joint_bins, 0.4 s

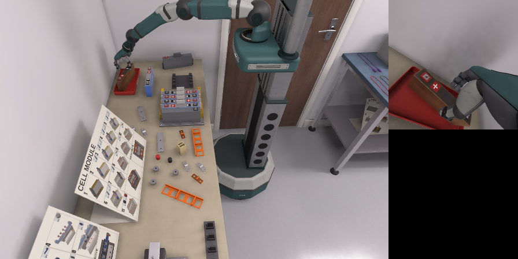R joints 15 85 40 23 -4, 791 -176 103, -8 -2 -100, 98 -20 -8, 56, tips 15 11 124, 21 82 126, 4 82 126. Torso joints 845. Base. Camera 350 1109 936, 0 -67 -74, -100 0 -1

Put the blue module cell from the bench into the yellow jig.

128 112 144 128 128 148 128 128 128 128 128 128 128 128 128 128 128 128 128
